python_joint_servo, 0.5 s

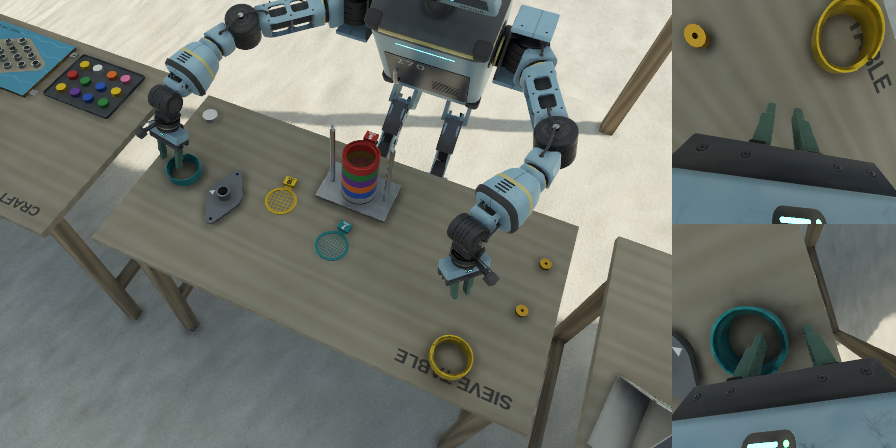R joints 117 55 -105 45 102 -61 -3, 626 -608 33, 26 -5 -97, -16 -99 1, 53. L joints 126 29 -110 58 89 -74 74, 697 317 81, 18 18 -97, 70 -72 -1, 24. Torso joints 368. Base. Camera 1297 247 1241, -48 -22 -85, -42 91 1
right.servo_j([2.042, 0.963, -1.837, 0.781, 1.778, -1.073, -0.046])
right.gripper.move(0.053)
left.servo_j([2.191, 0.503, -1.920, 1.006, 1.553, -1.293, 1.295])
left.gripper.move(0.024)
torso.move(0.368)
base.move(0.000, 0.000, 0.000)

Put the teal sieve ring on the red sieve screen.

right.servo_j([2.019, 0.955, -1.829, 0.767, 1.783, -1.057, -0.053])
